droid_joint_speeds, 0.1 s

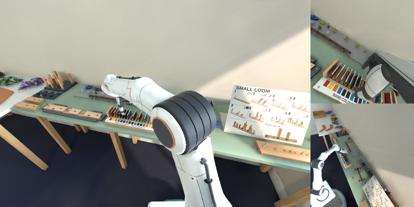R joints -37 22 88 -52 55 58, 661 343 105, 4 6 -100, 97 -26 2, 51, tips 22 16 177, 21 116 178, 9 62 105, -14 57 94, -30 56 84. Torso joints 364. Camera 27 157 643, 78 -1 -62, -1 -100 0

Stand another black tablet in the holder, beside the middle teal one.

[0.20, -0.12, 0.10, 0.02, -0.05, -0.22, 0.62, 0.000, 0.000, 0.000, 0.000, 0.000, 0.000, 0.000, 0.000, 0.000, 0.000, 0.000, 0.000, 0.000, 0.000, 0.000, -0.001]
